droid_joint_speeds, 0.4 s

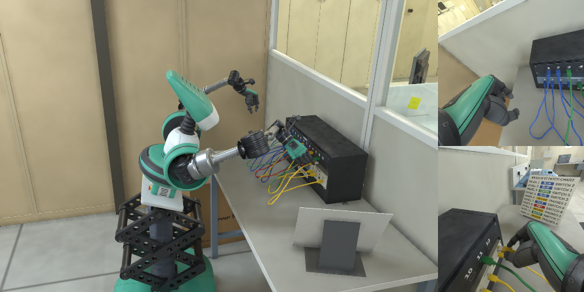R joints 135 18 -112 90 -114 99 -17, 664 -100 952, 64 2 -76, 9 -99 5, 3, tips 15 34 125, 16 58 126, 7 45 62, -10 43 56, -22 42 51. L joints 151 79 -94 118 -100 101 -103, 491 345 1054, 14 -16 -98, -76 -65 0, 14, tips 15 -26 124, 15 -67 125, 7 -43 74, -10 -40 66, -21 -39 59. Torso joints 116. Base. Camera 18 -1687 1776, 13 90 -41, 99 -14 0

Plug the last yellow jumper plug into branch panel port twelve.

[-0.01, -0.01, 0.00, -0.02, 0.00, 0.00, 0.00, 1.00, 0.000, 0.000, 0.000, 0.000, 0.000, 0.000, 0.000, 0.000, 0.000, 0.000, 0.000, 0.000, 0.000, 0.000, 0.000, 0.00, 0.00, 0.00, 0.00, 0.00, 0.00, 0.00, 0.85, 0.000, 0.000, 0.000, 0.000, 0.000, 0.000, 0.000, 0.000, 0.000, 0.000, 0.000, 0.000, 0.000, 0.000, 0.000, 0.000, 0.000, 0.000, 0.000]
